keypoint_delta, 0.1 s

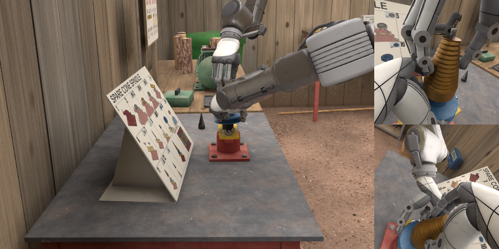R 115 267 1249, -1 100 1, -43 0 -90, 42, tips 14 22 134, 25 80 135, 7 80 135, -11 44 71. L 120 351 1247, 25 70 67, 92 5 -40, 43, tips 12 -13 133, 25 -95 135, 7 -49 67, -11 -47 60. Base. Camera 474, -1 29 96, 100 3 0

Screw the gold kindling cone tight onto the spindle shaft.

R499499500470501500531500497t500500500i500500500m500499500r500500500 L499500500487500505514502494t492450484i496558482m500500500r500500500 B500500500
